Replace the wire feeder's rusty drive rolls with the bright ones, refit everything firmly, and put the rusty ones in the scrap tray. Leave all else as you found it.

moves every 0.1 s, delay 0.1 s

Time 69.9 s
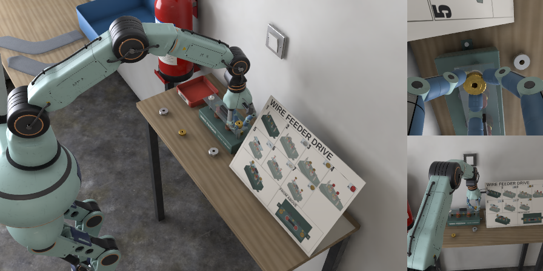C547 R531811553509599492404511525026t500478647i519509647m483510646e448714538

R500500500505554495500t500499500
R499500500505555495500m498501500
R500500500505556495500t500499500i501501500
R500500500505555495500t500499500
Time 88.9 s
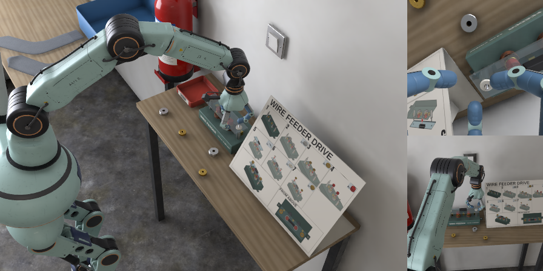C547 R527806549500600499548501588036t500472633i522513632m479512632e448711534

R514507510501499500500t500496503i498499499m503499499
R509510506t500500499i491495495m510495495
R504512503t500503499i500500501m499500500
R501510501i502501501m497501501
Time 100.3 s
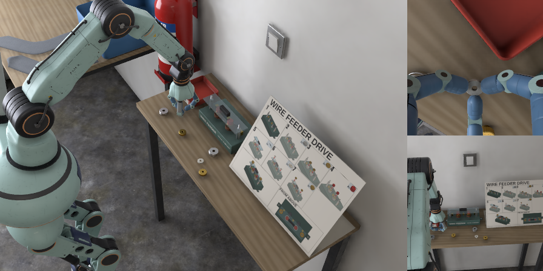C547 R481839593500600500577500436016t500483632i514508632m487508632e436710560

R500507500500500500500
Ri497497498
hold
hold
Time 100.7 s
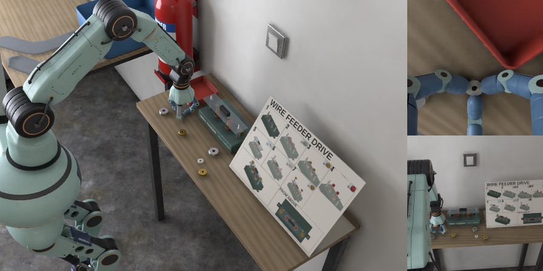C547 R481842593500600500577500436017t500483632i514508632m487508632e436711560

Rt500501500i498499499m502499499
Rt500501500i499500500m499500500
Rt500498500i502501500m498501500
Rt500495500i504502500m496502500
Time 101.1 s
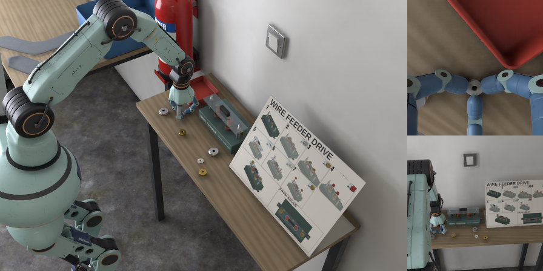C547 R481842593500600500577500436017t500483632i514508632m486508632e436711560

Rt500493500i506504500m494504500
Rt500495500m494504500
Ri503502501m496503501
Rt500500501
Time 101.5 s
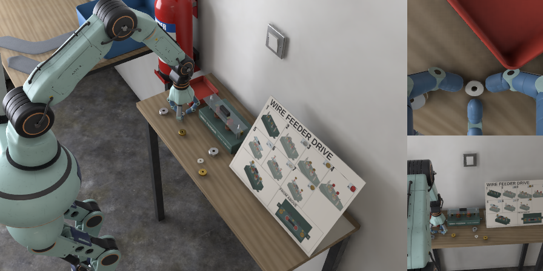C547 R481842593500600500577500436031t500476632i520511632m480512632e436711561

R500497500
R500493500
R500487500
R500482500
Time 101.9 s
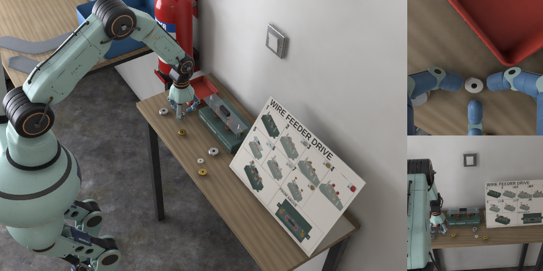C547 R481839593500600500577500436031t500476633i520512633m480512633e435709560

R500482500
R500486500
R500491500
R500496500
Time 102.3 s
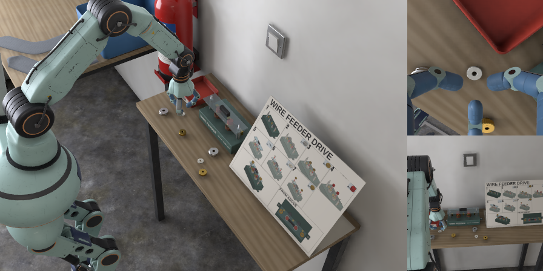C547 R481832593500600500577500436031t500476633i520512633m480512633e433705558

hold
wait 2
Rt500497502i502502502m498501502
Rt500485510i513508510m487507510
Rt500465516i531518516m469518516
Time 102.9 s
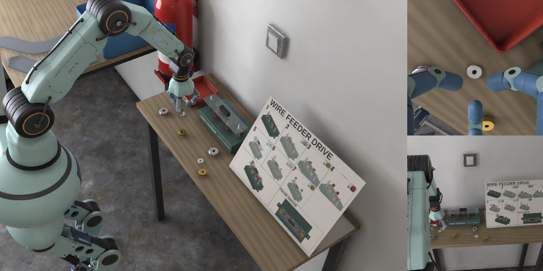C547 R481832593500600500577500436034t500475634i521512634m479513634e433705558

Rt500451511i541524512m459524512
Rt500459503i537521503m463521503
Rt500475498i523513498m477513498
hold
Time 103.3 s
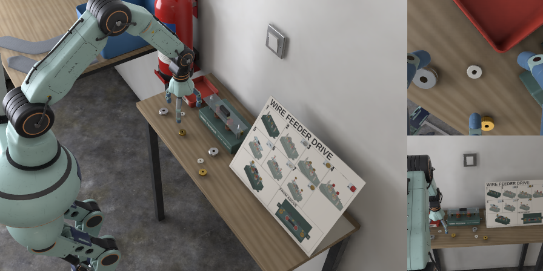C547 R481832593500600500577500436134t500424648i564537648m436537648e433705558

Rt500497499
hold
R500498500t500513500i490494500m510494500
R500494500500498500500
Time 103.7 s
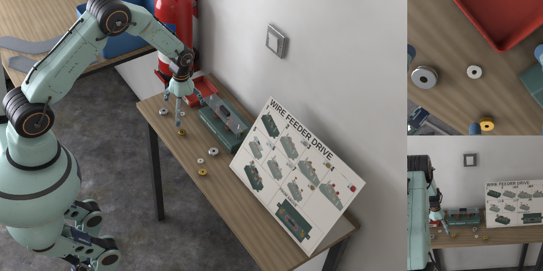C547 R481832593500600500577500436142t500421647i568540647m431540647e433705558

R501489500500496500500t500511499i491495499m509495499
R501484499500494500500t500506499i492495499m508495499
R503479498500491500500t500505500i491494500m509495500
R506474497500487500500t500505500i490494500m510494500
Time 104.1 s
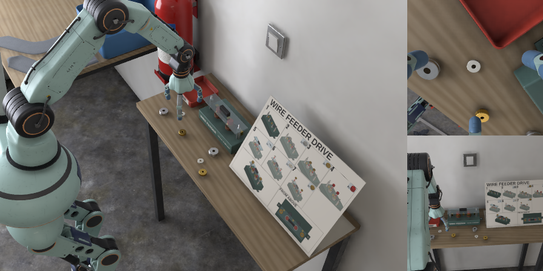C547 R482825592500600500583500444113t500434647i556532647m444532647e431702556

R510472495500484500500t500506500i489494500m510494500
R513473492500482500500t500507500i490494500m510494500
R517477490499480500500t500508500i490494500m510494500
R522480489499479500500t500508500i490494500m510494500
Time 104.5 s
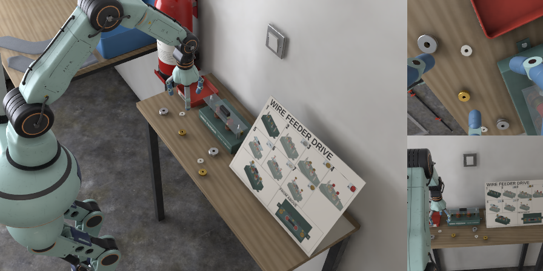C547 R487814589500600500595500468089t500442647i543525647m456525647e429698552

R525483487500478500500t500508500i489494500m510494500
R526487486500478500500t500508500i489494500m510494500
R527490485499477500500t500509500i489494500m511494500
R527491486499477500500t500512500i489494500m511494500
